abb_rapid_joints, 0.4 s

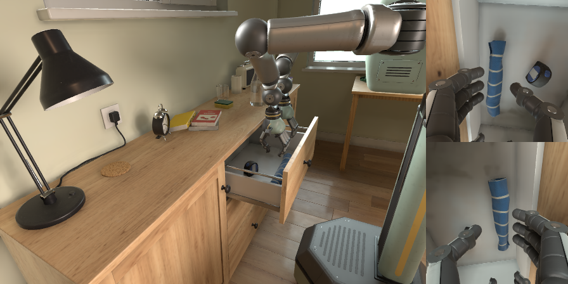R joints 93 17 -121 107 -59 -2 -1, 411 -58 175, -8 3 -100, -100 1 8, 48, tips 0 -33 145, 23 32 147, 0 32 146, -23 32 146. L joints 92 23 -122 111 -59 -4 -5, 403 100 172, -9 -3 -100, 100 0 -9, 40, tips 0 30 145, 23 -28 146, 0 -28 146, -23 -28 146. Torso joints 691. Base. Camera 131 1030 667, 48 -77 -43, -86 -50 -6
T_ROB_R: MoveAbsJ [92.7,16.6,-121.3,107.4,-58.5,-2.1,-1.3], vmax, fine, tool0;
T_ROB_R: g_MoveTo 48.2;
T_ROB_R: Set_thumb [0.0,-33.5,144.6];
T_ROB_R: Set_index [23.0,32.0,146.6];
T_ROB_R: Set_middle [0.0,32.4,146.3];
T_ROB_R: Set_ring [-23.0,32.2,146.4];
T_ROB_L: MoveAbsJ [92.3,23.4,-122.1,111.1,-58.8,-3.8,-5.4], vmax, fine, tool0;
T_ROB_L: g_MoveTo 40.3;
T_ROB_L: Set_thumb [0.0,30.0,144.8];
T_ROB_L: Set_index [23.0,-28.1,146.5];
T_ROB_L: Set_middle [0.0,-28.1,146.4];
T_ROB_L: Set_ring [-23.0,-27.9,146.4];
Set_torso [690.5];
Set_base [0.0,0.0,0.0];

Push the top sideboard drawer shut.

T_ROB_R: MoveAbsJ [98.8,17.1,-118.6,114.5,-62.6,-3.1,4.8], vmax, fine, tool0;
T_ROB_R: g_MoveTo 48.5;
T_ROB_R: Set_thumb [0.0,-33.6,144.5];
T_ROB_R: Set_index [23.0,32.1,145.9];
T_ROB_R: Set_middle [0.0,33.2,146.3];
T_ROB_R: Set_ring [-23.0,33.1,146.4];
T_ROB_L: MoveAbsJ [98.4,23.7,-119.3,118.1,-63.8,-4.6,1.2], vmax, fine, tool0;
T_ROB_L: g_MoveTo 40.6;
T_ROB_L: Set_thumb [0.0,29.9,144.7];
T_ROB_L: Set_index [23.0,-28.6,146.4];
T_ROB_L: Set_middle [0.0,-28.3,146.4];
T_ROB_L: Set_ring [-23.0,-27.8,146.5];
Set_torso [691.4];
